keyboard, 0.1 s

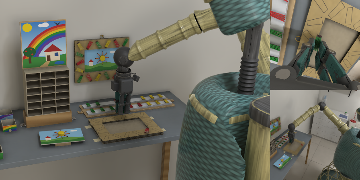R -23 797 1733, 0 100 0, 44 0 -90, 14. Base. Camera 1641, 1 38 93, 100 -4 0

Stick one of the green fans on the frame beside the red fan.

> d8 s18 e10 x5
